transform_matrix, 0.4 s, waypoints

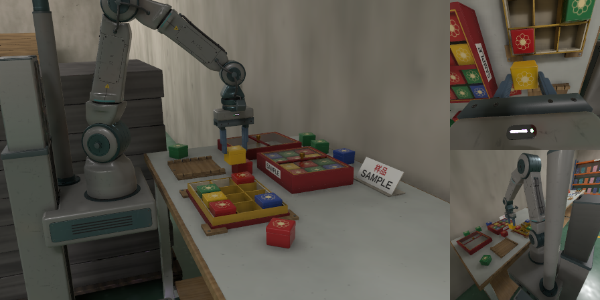R 423 -85 112, 1 0 -100, -100 -1 -1, 53. Base. Camera 21 -1240 453, 29 92 -27, 95 -31 -3
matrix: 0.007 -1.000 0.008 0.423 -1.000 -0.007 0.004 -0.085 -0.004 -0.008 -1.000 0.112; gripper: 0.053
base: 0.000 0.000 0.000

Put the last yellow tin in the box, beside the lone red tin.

matrix: -0.015 -1.000 0.004 0.420 -1.000 0.015 -0.004 -0.207 0.004 -0.004 -1.000 0.103; gripper: 0.047
